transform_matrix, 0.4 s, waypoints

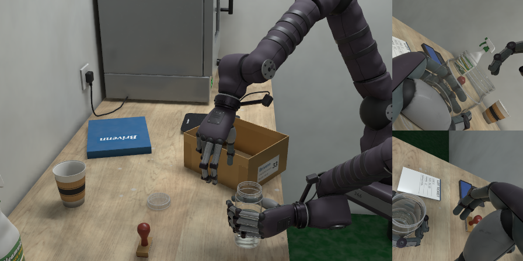R 578 -300 1059, -1 0 -100, 93 37 0, 84, tips 15 -8 140, 24 91 140, 7 91 141, -9 32 70, -22 32 62. L 570 -263 978, 34 -94 0, -94 -34 -1, 7, tips 16 -28 137, 20 -56 138, 4 -44 137, -12 -51 134, -28 -70 121. Camera 1234 427 1624, -56 -71 -43, -78 62 0
right matrix: -0.371 0.929 -0.005 0.578 0.929 0.371 0.001 -0.300 0.003 -0.004 -1.000 1.059; gripper: 0.084; thumb: 0.015 -0.008 0.140; index: 0.024 0.091 0.140; middle: 0.007 0.091 0.141; ring: -0.009 0.032 0.070; little: -0.022 0.032 0.062
left matrix: -0.005 -0.940 0.342 0.570 -0.001 -0.342 -0.940 -0.263 1.000 -0.005 0.001 0.978; gripper: 0.007; thumb: 0.016 -0.028 0.137; index: 0.020 -0.056 0.138; middle: 0.004 -0.044 0.137; ring: -0.012 -0.051 0.134; little: -0.028 -0.070 0.121

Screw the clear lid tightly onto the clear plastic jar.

right matrix: -0.379 0.925 0.001 0.609 0.925 0.379 -0.002 -0.409 -0.002 0.000 -1.000 1.019; middle: 0.007 0.092 0.141; ring: -0.009 0.032 0.069
left matrix: -0.004 -0.940 0.342 0.569 0.000 -0.342 -0.940 -0.263 1.000 -0.003 0.001 0.978; gripper: 0.000; thumb: 0.017 -0.051 0.130; index: 0.020 -0.046 0.134; middle: 0.004 -0.041 0.136; ring: -0.012 -0.048 0.133; little: -0.028 -0.069 0.121
